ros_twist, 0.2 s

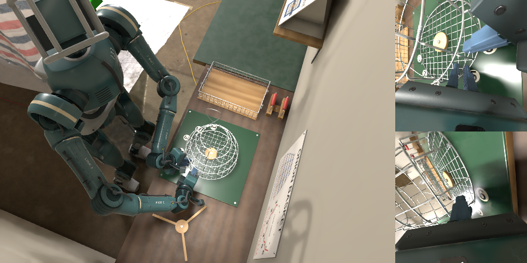R 506 -109 47, 0 87 -49, -20 -48 -86, 0. L 460 -84 41, 47 43 -77, -24 -78 -58, 12. Base. Camera 618 -480 1297, -12 40 -91, 94 35 3

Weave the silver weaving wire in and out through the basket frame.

right_twist: {linear: {x: 0.024, y: -0.043, z: -0.002}, angular: {x: -0.11, y: 0.09, z: -0.28}}
right_gripper: {position: 0.000}
left_twist: {linear: {x: -0.038, y: -0.037, z: 0.046}, angular: {x: 0.00, y: 0.00, z: 0.00}}
left_gripper: {position: 0.012}
cmd_vel: {linear: {x: 0.000, y: 0.000}, angular: {z: 0.00}}
